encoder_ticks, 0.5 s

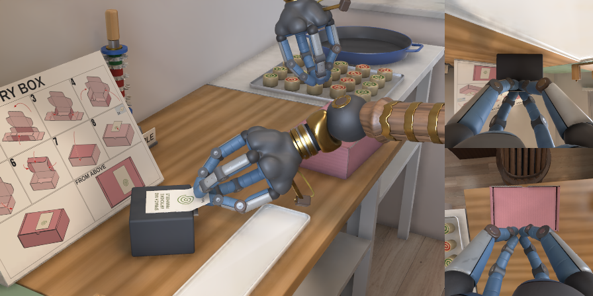R joints -18 31 13 64 -2 -114 -32, 656 -104 166, -34 3 -94, 72 65 -24, 10, tips 0 -15 179, 14 0 178, 0 15 179, -15 0 179. L joints -69 -11 52 83 -56 -49 39, 675 361 88, 72 51 -47, -67 39 -63, 3, tips 0 10 177, 11 -1 178, 0 -12 178, -11 -1 179. Torso joints 624. Base. Camera 158 1192 647, 45 -78 -43, -87 -50 -1
1842,2404,2192,2777,2022,750,1679,10,0,-15,179,14,0,178,0,15,179,-15,0,179,1266,1918,2639,2997,1413,1495,2493,3,0,10,177,11,-1,178,0,-12,178,-11,-1,179,624,0,0,2048

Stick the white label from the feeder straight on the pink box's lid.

1841,2404,2192,2777,2022,750,1679,10,0,-15,179,14,0,179,0,14,179,-14,0,178,1259,1907,2667,3081,1487,1464,2394,0,0,6,175,1,0,172,0,-2,173,-1,-1,173,625,0,0,2048
